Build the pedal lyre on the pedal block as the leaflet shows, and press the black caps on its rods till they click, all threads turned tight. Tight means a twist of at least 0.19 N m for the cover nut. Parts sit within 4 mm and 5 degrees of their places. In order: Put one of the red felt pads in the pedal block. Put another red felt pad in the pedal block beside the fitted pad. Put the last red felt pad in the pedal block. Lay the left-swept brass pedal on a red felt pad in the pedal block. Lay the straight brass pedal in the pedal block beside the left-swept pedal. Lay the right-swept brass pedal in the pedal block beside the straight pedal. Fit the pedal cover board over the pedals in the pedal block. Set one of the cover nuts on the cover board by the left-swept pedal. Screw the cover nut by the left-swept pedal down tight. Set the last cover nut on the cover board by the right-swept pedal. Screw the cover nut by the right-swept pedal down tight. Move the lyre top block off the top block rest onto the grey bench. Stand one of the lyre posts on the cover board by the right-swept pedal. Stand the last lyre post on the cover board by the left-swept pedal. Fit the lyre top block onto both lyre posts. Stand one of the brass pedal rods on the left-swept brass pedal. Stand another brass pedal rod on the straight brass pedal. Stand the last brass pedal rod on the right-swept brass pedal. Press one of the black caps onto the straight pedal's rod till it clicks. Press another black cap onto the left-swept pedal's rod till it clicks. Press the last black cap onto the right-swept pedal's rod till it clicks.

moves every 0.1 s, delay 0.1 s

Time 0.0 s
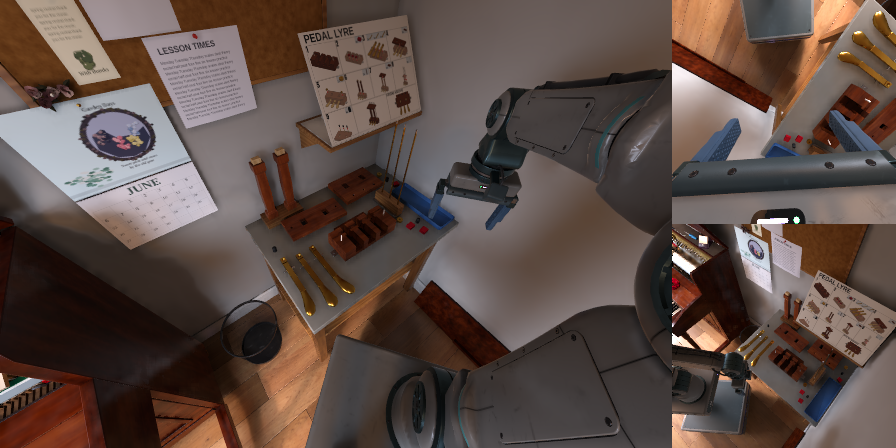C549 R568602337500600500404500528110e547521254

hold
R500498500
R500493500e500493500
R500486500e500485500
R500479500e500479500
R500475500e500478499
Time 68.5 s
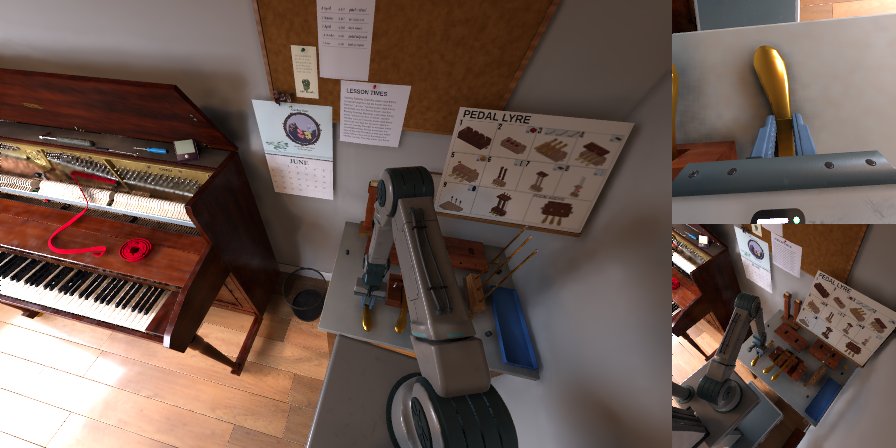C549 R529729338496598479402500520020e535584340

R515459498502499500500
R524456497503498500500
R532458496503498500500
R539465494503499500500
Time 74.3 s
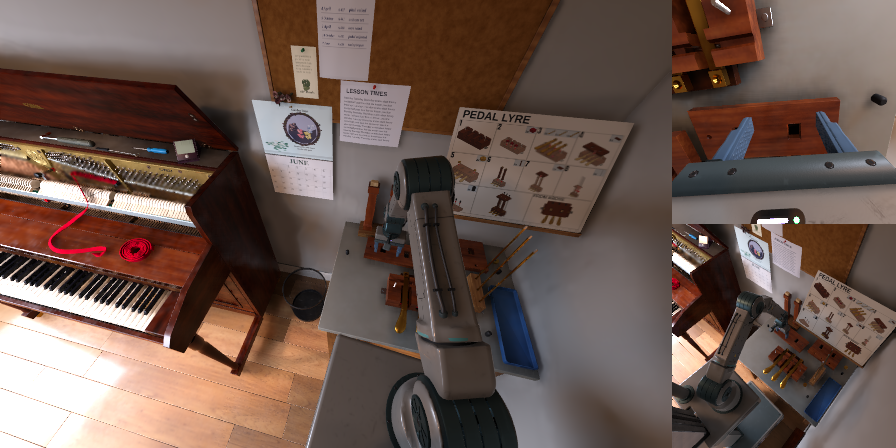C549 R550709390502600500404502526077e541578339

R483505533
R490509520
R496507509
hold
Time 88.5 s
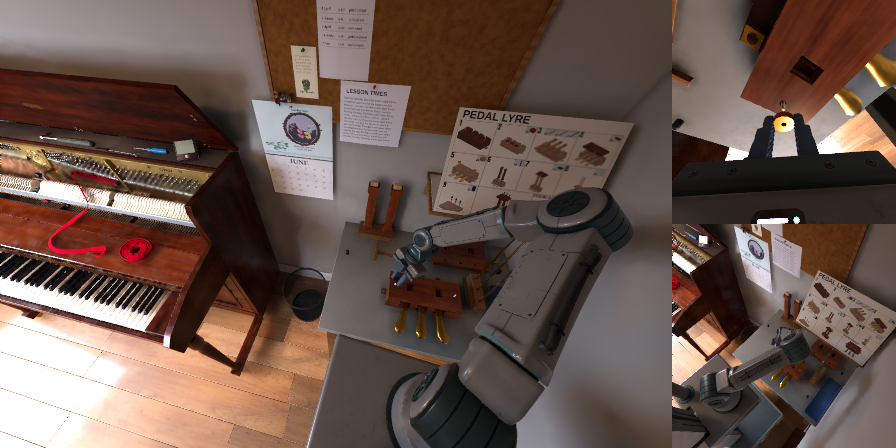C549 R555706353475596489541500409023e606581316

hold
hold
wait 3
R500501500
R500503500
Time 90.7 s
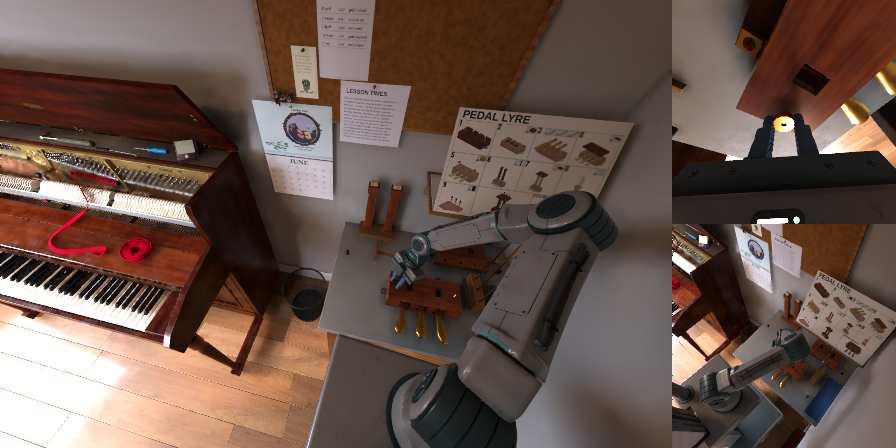C549 R555711353475596489541500409028e606584318

hold
R500499500501500499500
R500497501502500497500
R500498501503500493500
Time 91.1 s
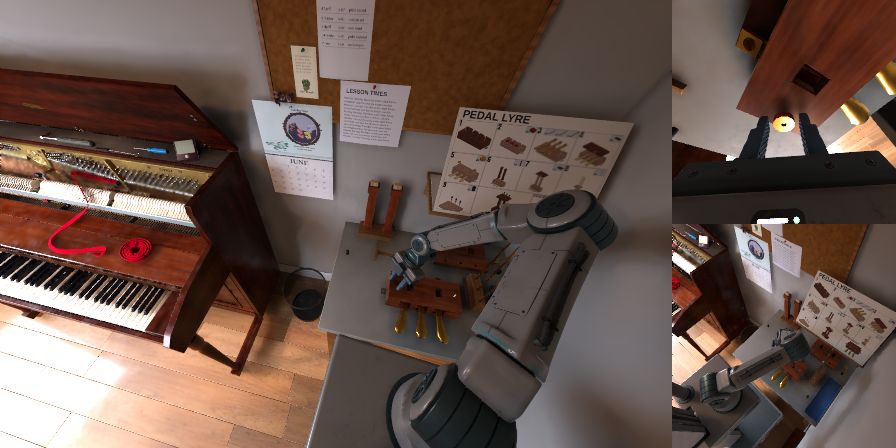C549 R555710353477597490541501409036e604582319

R501500500505500489500
R501502500506500487500
R501501500506500487500
R501501501504500489500
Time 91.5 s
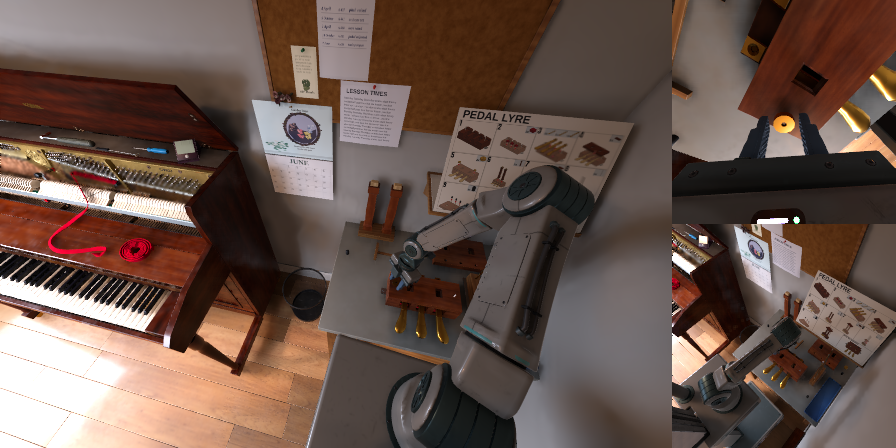C549 R556711353491599497541501409036e592575324

R501502501503500493500
R501502500502500496500
hold
hold
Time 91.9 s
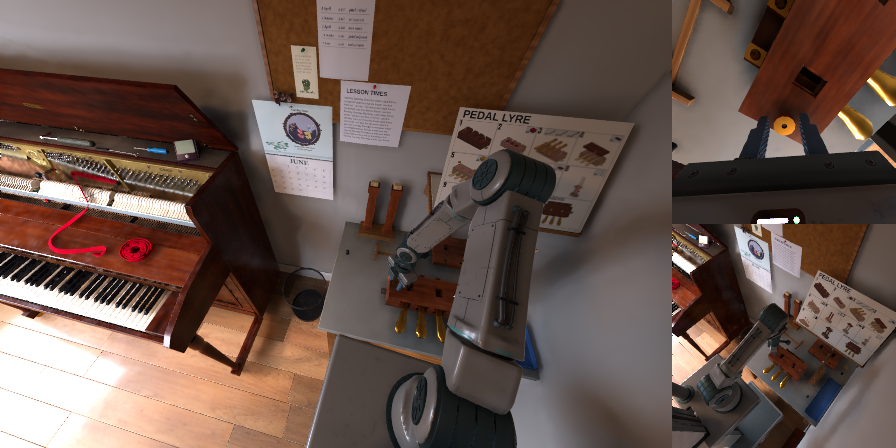C549 R556712353500600501541501409036e576570329

R500500500499500500481
hold
R500500500
hold
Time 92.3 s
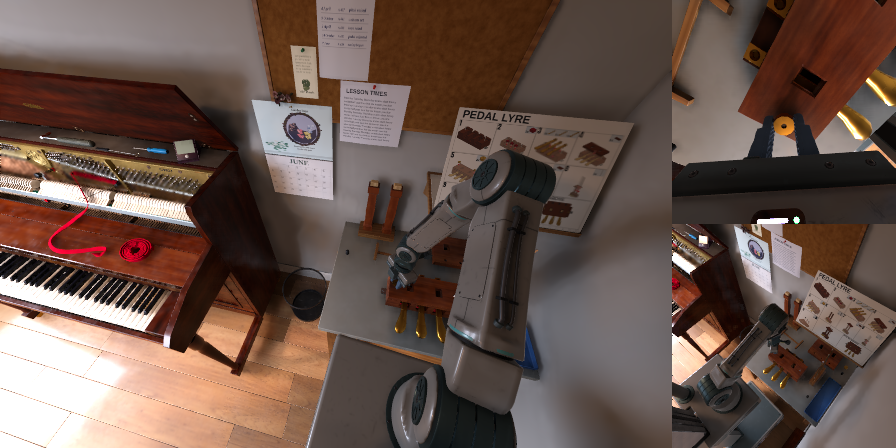C549 R556711353500600500541500409023e576570329

hold
hold
R500500500500512500500
R500500500500526500500
R500500500500540500500
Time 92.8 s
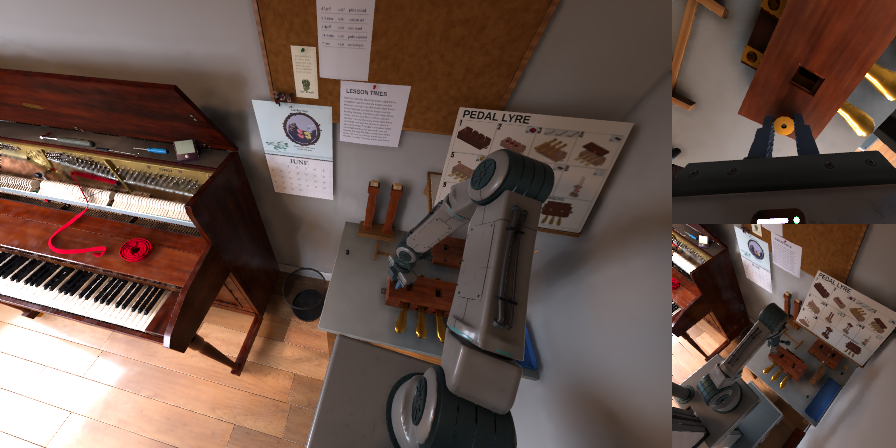C549 R556712353500600500531500405023e575570329

R500500500500549500500
R500500500500554500500
R500500501500555500500
R500500501500555500500
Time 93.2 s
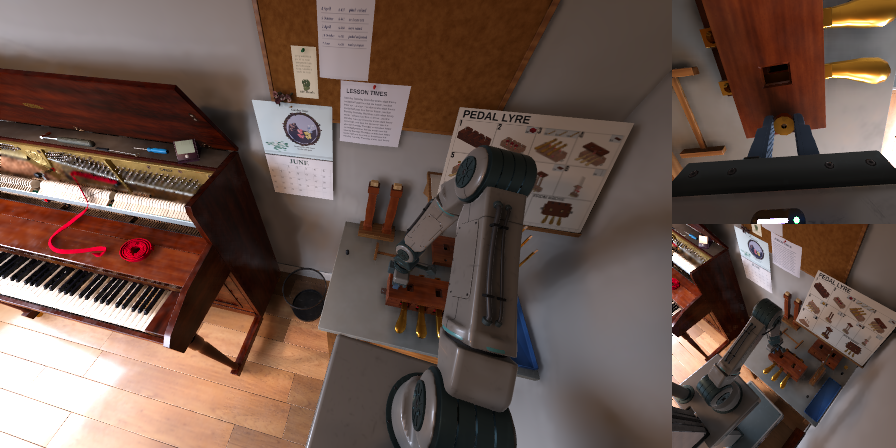C549 R556712353500600500463500407023e568568331

R500500501500555500500
R500500501500555500500
R500500501500555500500
R500500501500555500500
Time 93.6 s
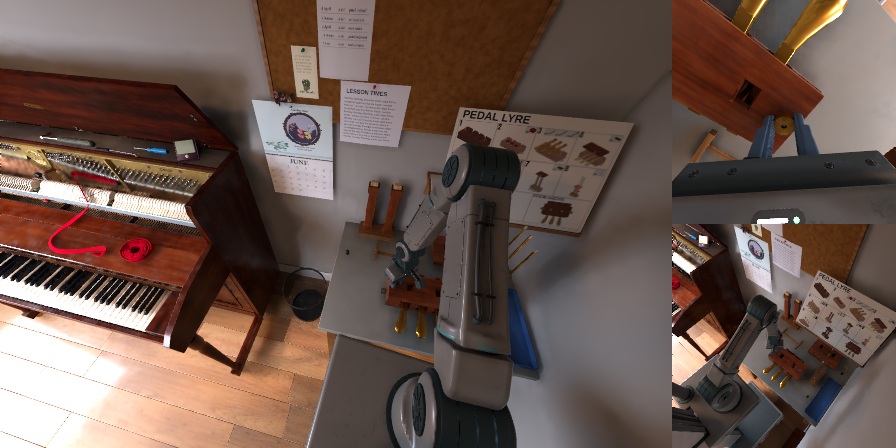C549 R556712353499600500408499461023e562567332

R500500501500555500500
R500500501500555500500
R500500501500555500500
R500500501500555500500
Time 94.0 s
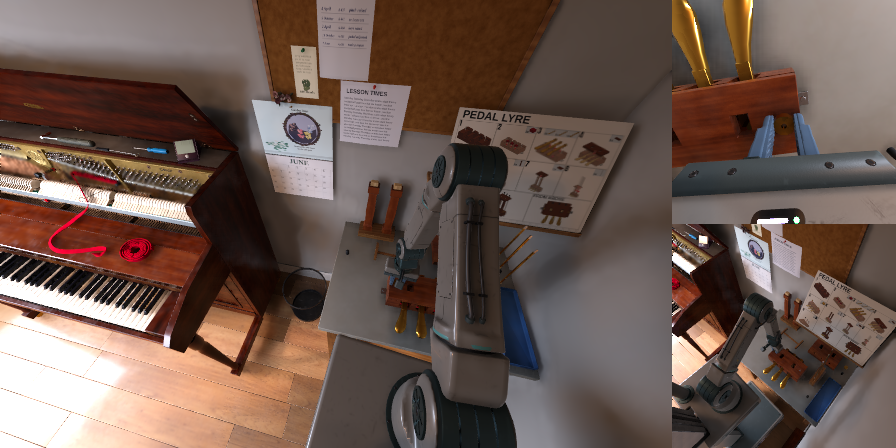C549 R556712353499600501407499537023e557567332

R500500501500555500500
R500500501500555500500
R501500501500555500500
R501500501500555500500
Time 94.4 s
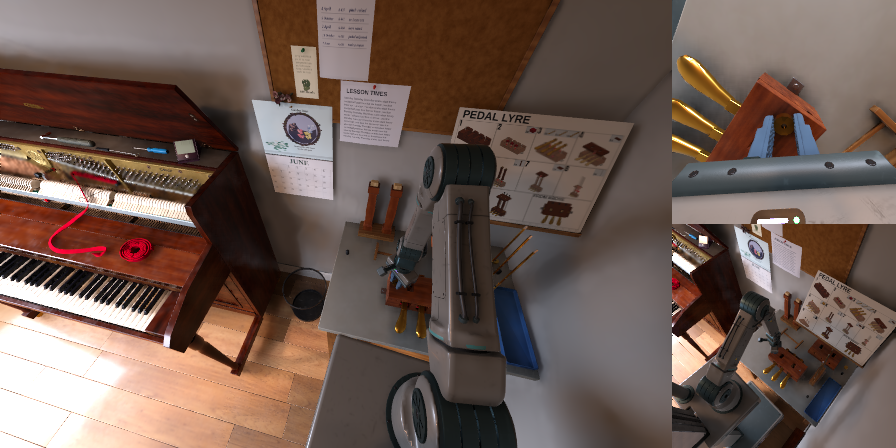C549 R556712353500600501461499592023e553567333

R501500501500555500500
R501500501500555500500
R501500500499555500500
R500500500500555500500
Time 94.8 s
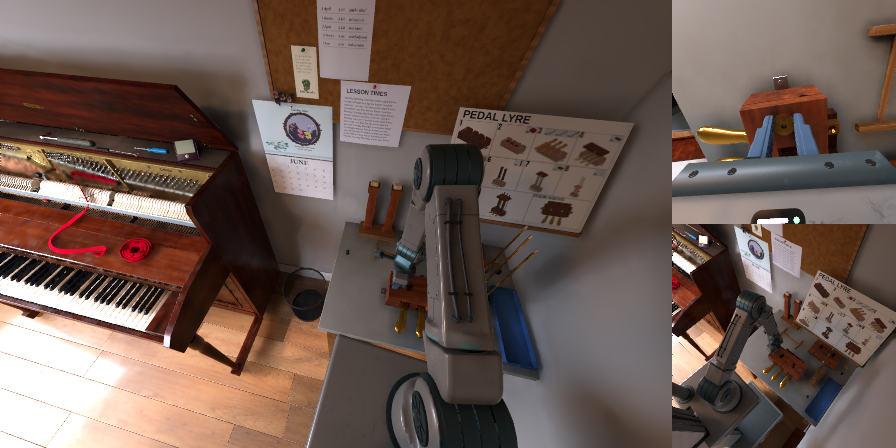C549 R556712353500600500546500589023e547567333

R500500500500555500500
R500500500500555500500e485503501
R500500500500555500500
R500500500500555500500
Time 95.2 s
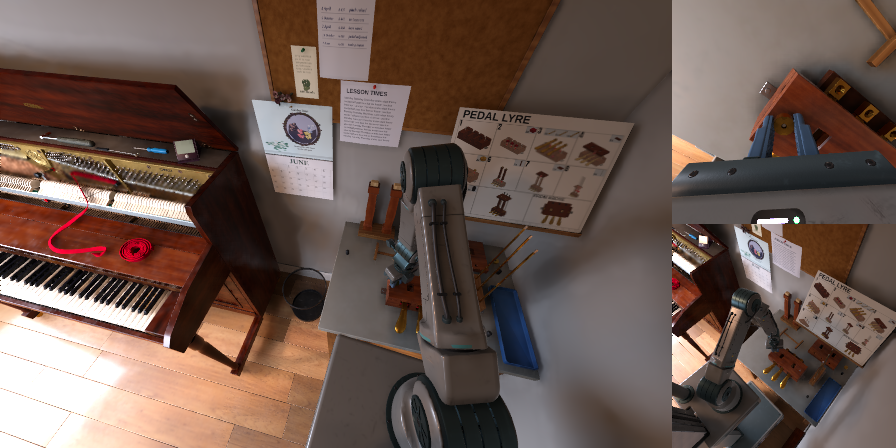C549 R556712353500600501592500539023e543568333

R500500500500555500500
R500500500500555500500
R500500500500553500500
R500500500500545500500
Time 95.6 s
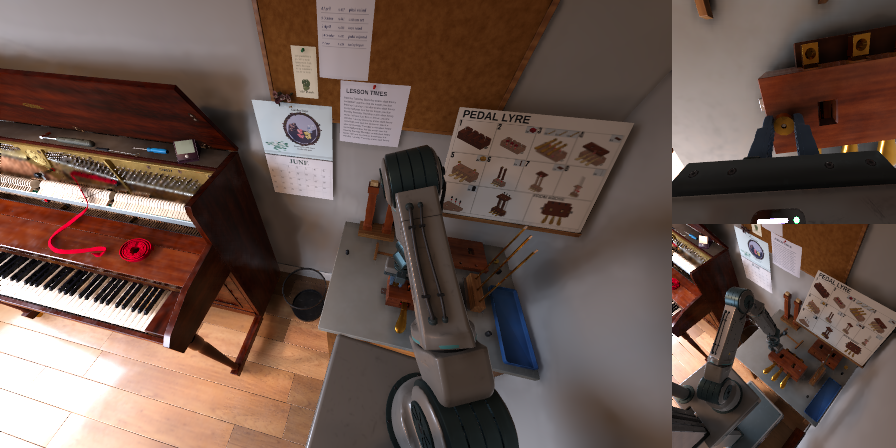C549 R556712353500600501589500455023e531571334

R500500500500533501511
R500500500500507501500
R501500500500482500500
R500500500500461500500
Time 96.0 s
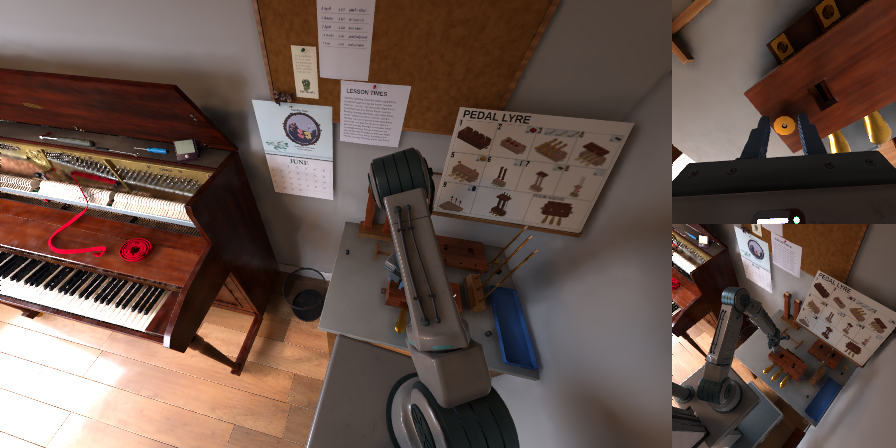C549 R556712353499600501577501437034e529572334

R500500500500449500500
R500500500500443500500
R500500500500443500500
R500500499500443500500
